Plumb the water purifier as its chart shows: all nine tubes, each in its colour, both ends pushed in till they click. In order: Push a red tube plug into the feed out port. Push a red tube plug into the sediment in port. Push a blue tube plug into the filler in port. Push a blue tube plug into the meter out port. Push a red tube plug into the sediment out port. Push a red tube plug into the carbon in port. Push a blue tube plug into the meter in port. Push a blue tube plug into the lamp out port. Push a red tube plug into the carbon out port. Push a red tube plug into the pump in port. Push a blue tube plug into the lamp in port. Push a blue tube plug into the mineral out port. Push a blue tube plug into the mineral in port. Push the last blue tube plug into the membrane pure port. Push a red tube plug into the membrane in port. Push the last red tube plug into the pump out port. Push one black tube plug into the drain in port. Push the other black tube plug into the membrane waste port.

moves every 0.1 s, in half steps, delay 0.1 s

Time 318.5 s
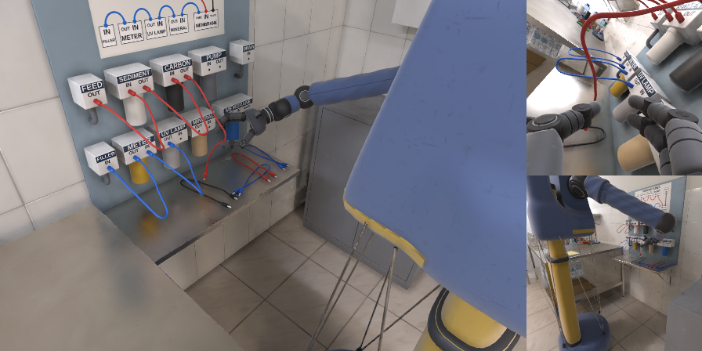C535 R471667542413526459452446569041t500468676i515531678m485531678e649606561

R491624482457530510500e493628406
R489616481460528509500e484618405
R488604482466524508500
R489576488477518506500
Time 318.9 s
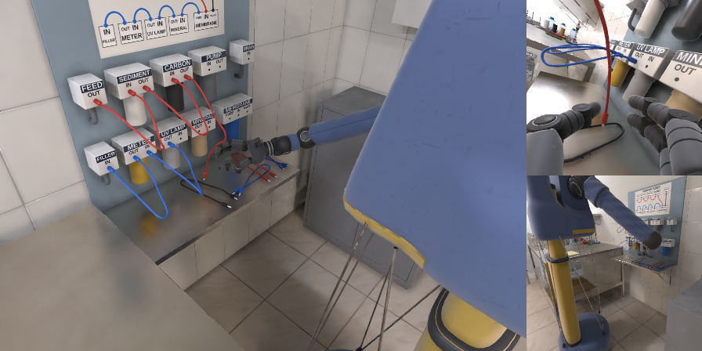C535 R468694539404507472472470591041t500468676i515531678m485531678e647635540

R491548492485514504500
R494524494
hold
hold
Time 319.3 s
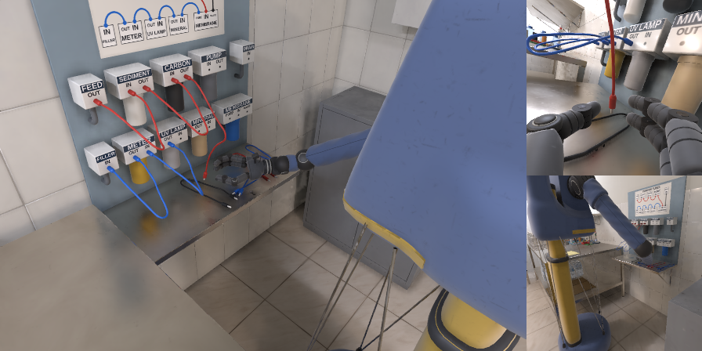C535 R467704538402503479479479595041t500468676i515531678m485531678e645642533

hold
R494498494t500502500i500498500m500499500
R486498493498500499500t500505499i500496499m500496499
R472498488t500501500i500499500m500499500
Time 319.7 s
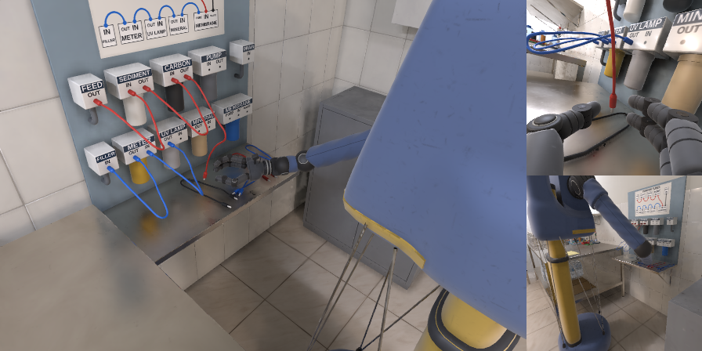C535 R467704538402503479479479595040t500468676i515531678m485531678e645642533

R461498486499500497500t500503499i500497499m500497499
R458498486t500502501i500498501m500498501
R463498490t500504500i500496500m500496500
R473496489i500496501m500496501
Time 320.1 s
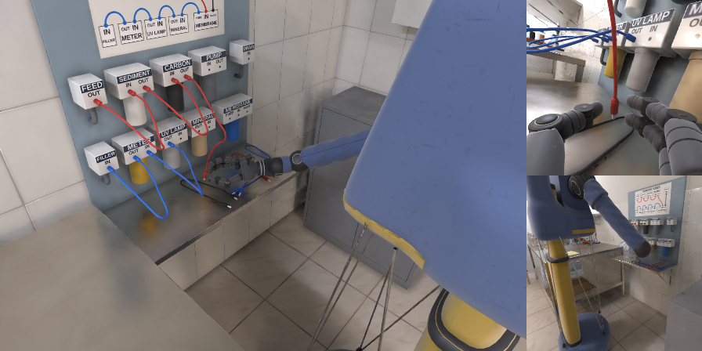C535 R460704536402504479479480596034t500471676i515527678m485528678e639643532

R485496494t500505500i500495500m500495500e483498500
Ri500495500m500495500e491496503
Rt500504501i500494500m500495500
R499498497t500504500i500495500m500495500
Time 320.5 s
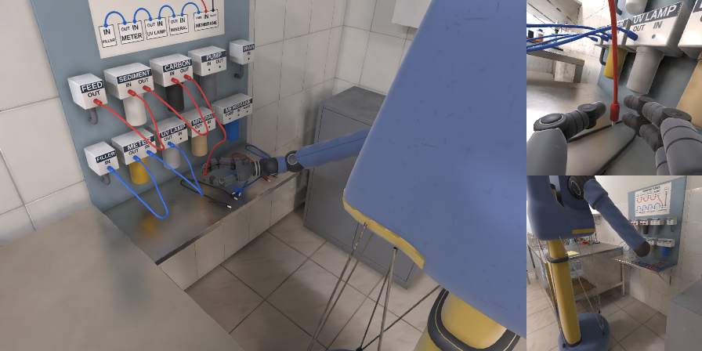C535 R456704535402504479479480596023t500476676i515522678m485522678e635643532

Rt500505500i500495500m500495500
Rt500505500i500494500m500495500
Rt500505500i500495500m500495500
Rt500505500i500494500m500495500
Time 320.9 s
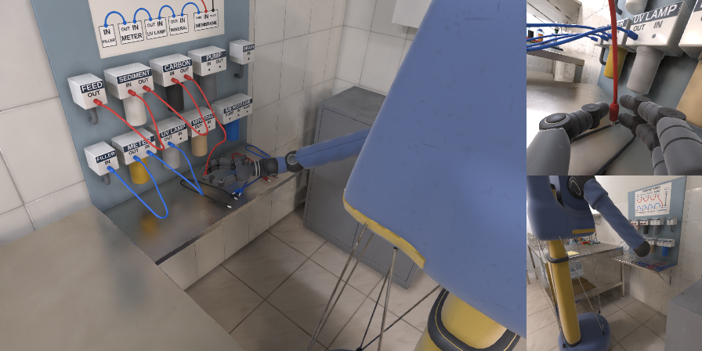C535 R456704535402504479479480596011t500482677i515515678m485516678e635644532

Rt500501500i500499500m500499500
R501494498t500506498i500495498m500495498
R507484500507496497500t500513495i500490496m500490496
R515468503517490497500t500518492i500486494m500486494
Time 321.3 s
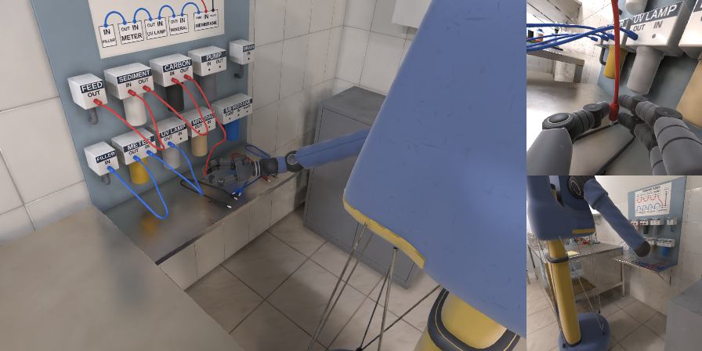C535 R456704535402504479479479596009t500483677i515513679m485515679e636642533

R526440508531480494500
R538420509542472492500
R543404515550468490500e531392593
R547402512553464490500e529392582
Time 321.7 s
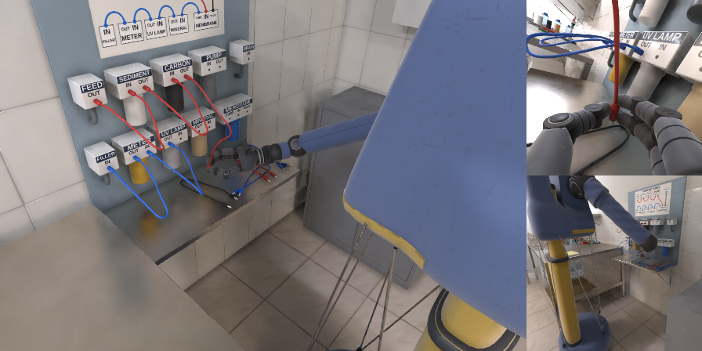C535 R461693536406512470467463587007t500484677i515513678m485514678e641631544

R544398510554462488500e517384582
R538400511551464489500e505376578
R534402514551464489500
R530402513549464488500
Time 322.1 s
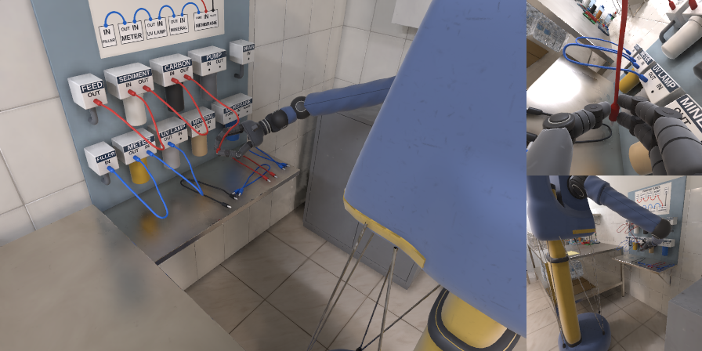C535 R471672539417535456445436553007t500484677i515513678m485514678e646602564

R524402511548466489500
R521402512548466489500
R518402512548466489500e468382544
R517400514549466488500
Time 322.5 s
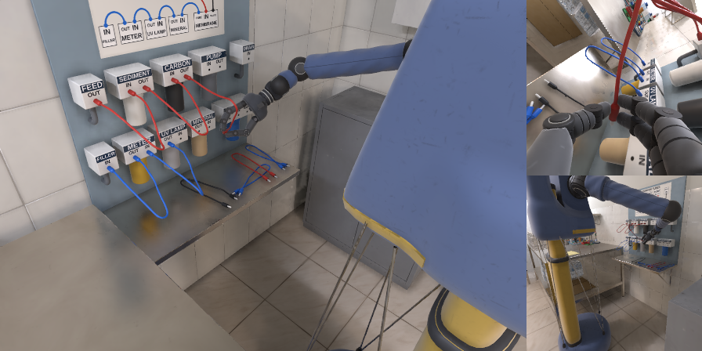C535 R476655542429553454433428520007t500484677i515513678m485514678e644585571

R515398513551466489500
R509394516551466489500
R501396520551466489500
R489396527552466487500e425382515
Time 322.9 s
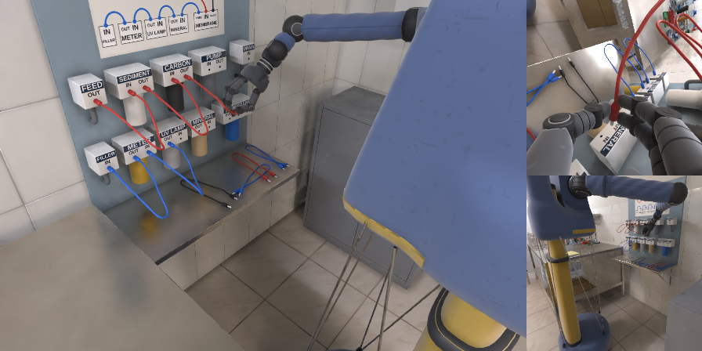C535 R479635546443572462429433479007t500484677i515513678m485514678e637562578

R469396535555464486500e403378507
R453406541552466487500
R446424541546472490500
R452448535534480492500
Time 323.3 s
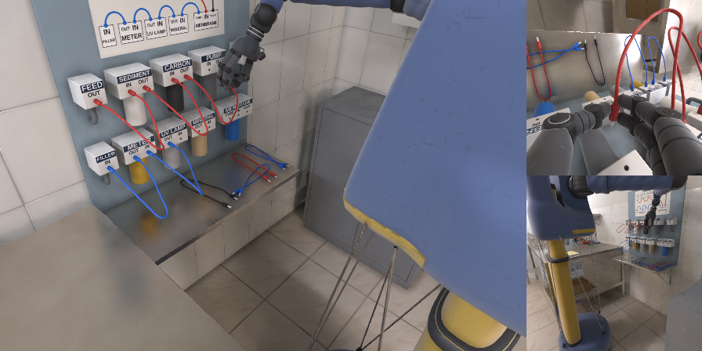C535 R473614556457588481437456437007t500484677i515513678m485514678e616534579

R467470524523486494500e442456490
R482484512515492496500e464472493
Re485490497
R499496497
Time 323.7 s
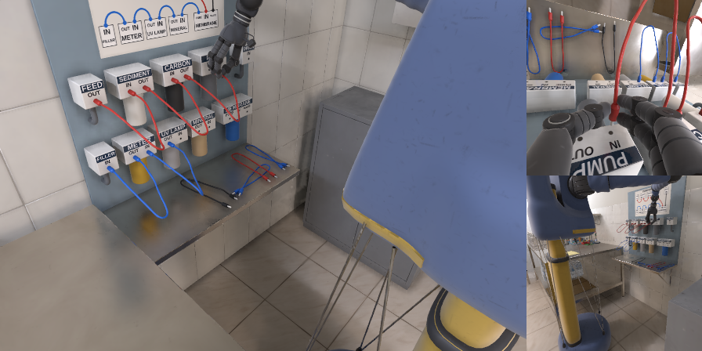C535 R467609561461591490442467426007t500484677i515513678m485514678e609528578

hold
R498498496
hold
hold
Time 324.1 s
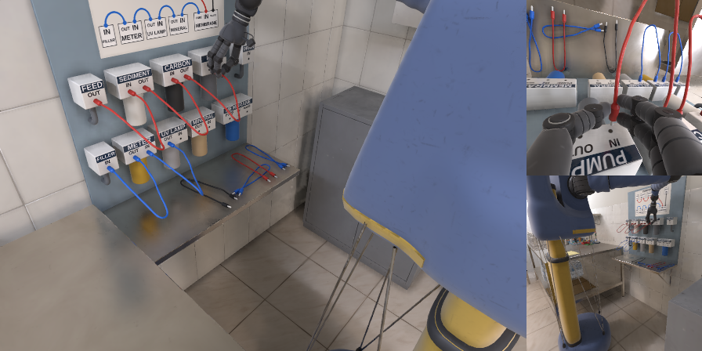C535 R467609561461592491441468425007t500484677i515513678m485514678e608528578

hold
hold
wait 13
R497496501
R493496503500498500500
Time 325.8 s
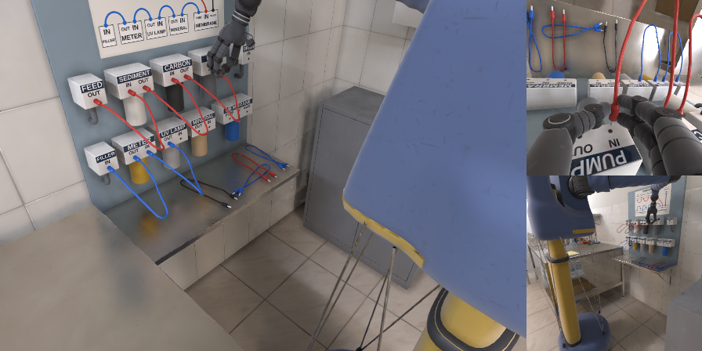C535 R467609561461592491441468426007t500484677i515513678m485514678e608528578

R491498506
R491498506500498500500
R493498503
R494496501
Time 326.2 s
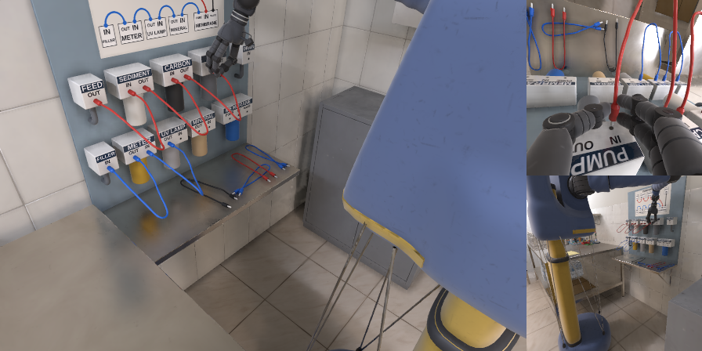C535 R465609563461592490442468425007t500484677i515513678m485514678e606528577

R494496501
R493496503
R492498504
R492498504
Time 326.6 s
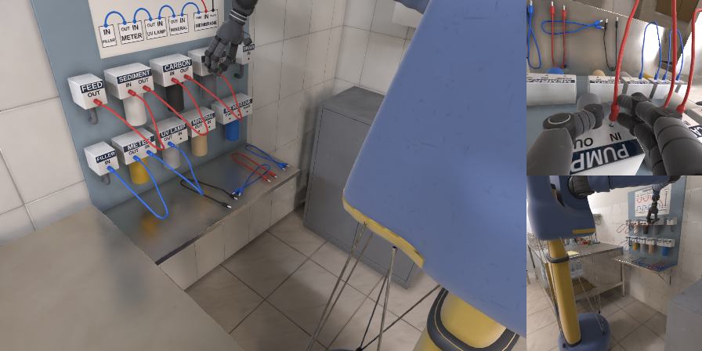C535 R464609564461592491442468425007t500484677i515513678m485514678e605528577

R494498501
R497496501
hold
hold
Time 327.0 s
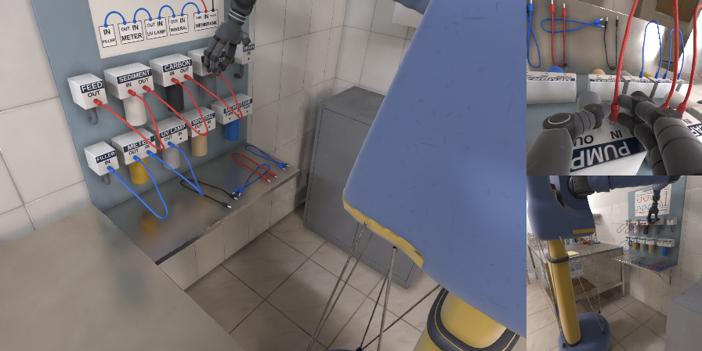C535 R463609565461592490442468425007t500484677i515513678m485514678e604528577

hold
hold
hold
R496498499
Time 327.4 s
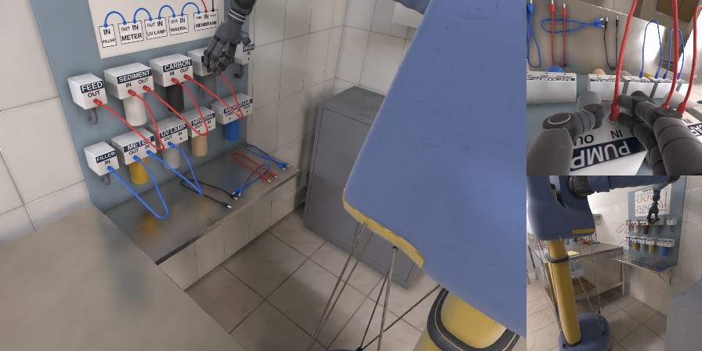C535 R463609565461592490443468425007t500484677i515513678m485514678e604528577

R494498501m500487495
Rt500511495i500492497m500492497
R498496499t500500498i500502499m500501499
Rt500493500i500508500m500507500
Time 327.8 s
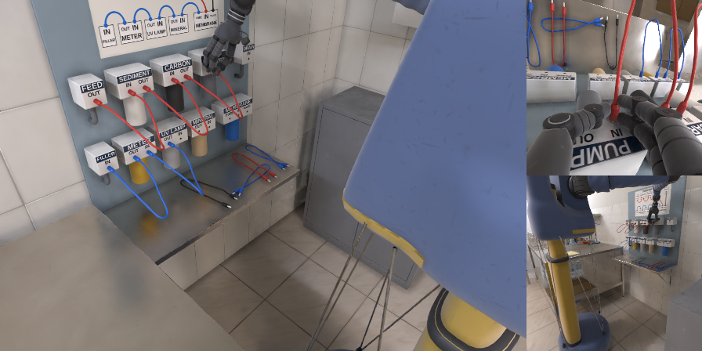C535 R462609566461592491443468425007t500484677i515513678m485514678e604528577

Rt500492500i500509500m500508500
Rt500493500i500508500m500507500
Rt500497500i500504500m500503500
Ri500501500
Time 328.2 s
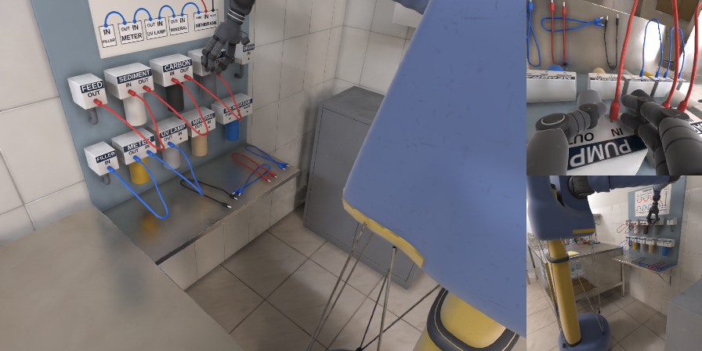C535 R462609566461592491442468425023t500476676i515521678m485522678e604528577

R502498494500502500500t500501500
R509500487501510503500
R513502480500516507500
R513502485500512507500
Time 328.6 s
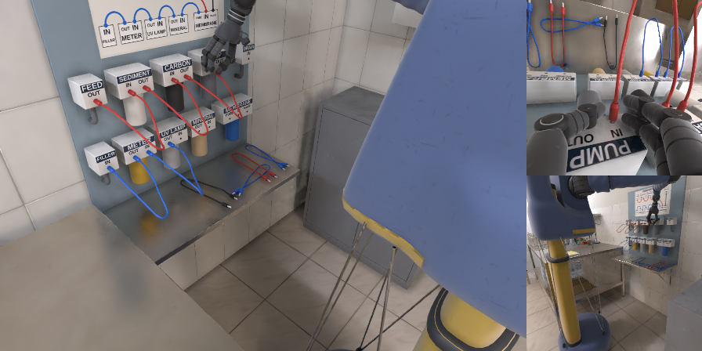C535 R463609565459591493439467428024t500476676i515522678m485523678e607529578

hold
hold
Rt500503500i500496500m500497500
R499498494t500504500i500495500m500496500
